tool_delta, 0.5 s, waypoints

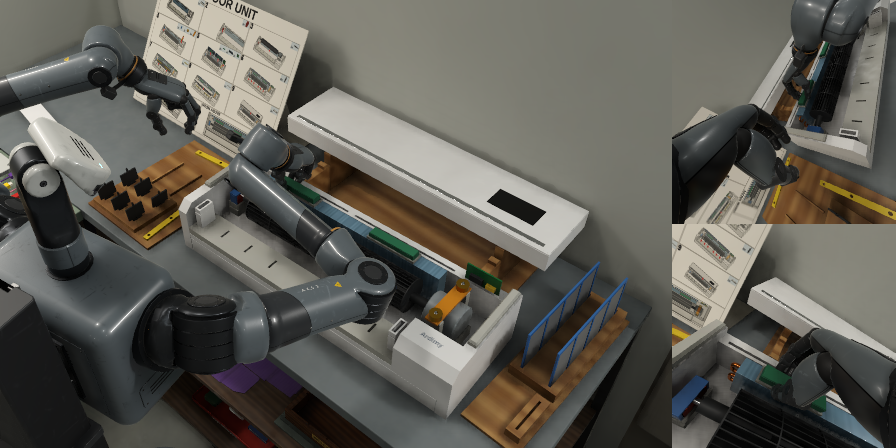R -102 1024 1201, -10 99 13, 65 -3 76, 18, tips 17 28 124, 25 62 125, 6 63 124, -14 43 56. L -341 910 1241, 2 100 3, -98 2 -18, 35, tips 17 -21 124, 26 -73 125, 6 -73 124, -13 -41 66. Base. Camera 1165, 0 69 72, 100 0 0

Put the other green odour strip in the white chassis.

R500500503501500500513t500492500i501509500m500510501r500498504 L500500500500500500501t501500499i500500500m500499500r500500500 B500500500
